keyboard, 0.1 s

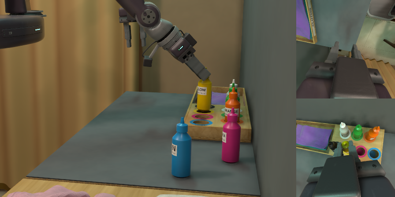R 153 191 1219, 69 71 12, 16 1 -99, 21. L -39 137 1530, 8 100 -2, -98 8 17, 40. Base. Camera 337, 0 21 98, 100 -1 0

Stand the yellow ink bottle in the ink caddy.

R> f1 w1 x5
